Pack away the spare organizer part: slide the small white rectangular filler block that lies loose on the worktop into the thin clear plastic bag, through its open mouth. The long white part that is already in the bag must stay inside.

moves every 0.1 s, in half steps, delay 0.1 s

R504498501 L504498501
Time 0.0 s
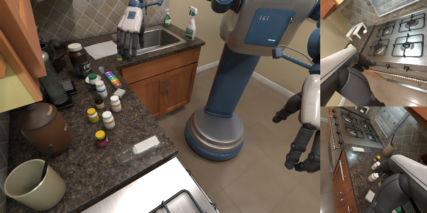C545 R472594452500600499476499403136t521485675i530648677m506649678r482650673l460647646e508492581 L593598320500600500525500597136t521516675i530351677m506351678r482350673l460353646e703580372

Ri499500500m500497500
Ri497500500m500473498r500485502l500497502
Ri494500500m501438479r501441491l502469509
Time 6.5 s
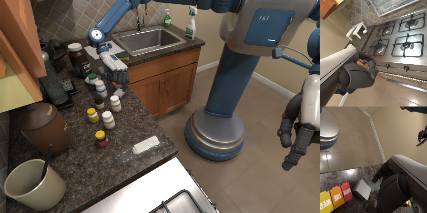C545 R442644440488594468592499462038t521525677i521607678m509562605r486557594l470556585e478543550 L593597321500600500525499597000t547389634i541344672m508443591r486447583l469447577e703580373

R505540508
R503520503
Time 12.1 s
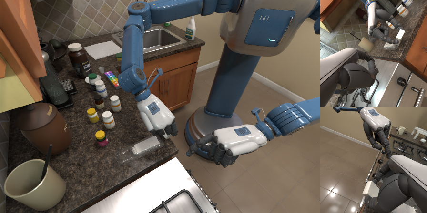C545 R512642362528595514550499413024t520535677i521597678m509564589r486561579l469560572e477562486 L549638323469592474595531498000t547389634i541344672m508443591r486447583l469447577e697596380

R494518493501508503500t501511498
R491512495t501513497i502488497
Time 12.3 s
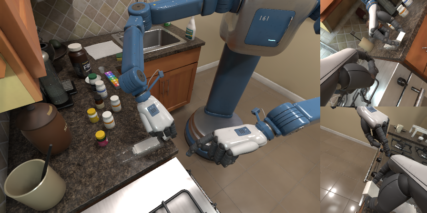C545 R511644361527595514547500412024t520535677i521597678m509564589r486561579l469560572e477563485 L549638323469592474595531498000t547389634i541344672m508443591r486447583l469447577e697596380

R489506494t501510498i502490498
R491500495 L503496503
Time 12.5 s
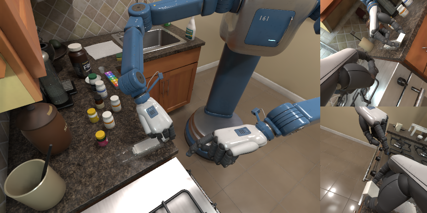C545 R509645361527595514547500411024t520535676i522597678m509564589r486561579l469560572e478563485 L549638323469592474595531498000t547389634i541344672m508443591r486447583l469447577e697596380

R491496495
R491496496499500502500
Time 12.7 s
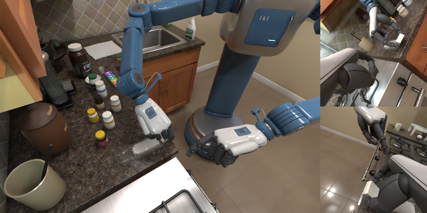C545 R508645360527595514546500411024t520535676i522597678m509564589r486561579l469560572e478564484 L549638323469592474595531498000t547389634i541344672m508443591r486447583l469447577e697596380

R494496498495500509500
R502496501491500518500
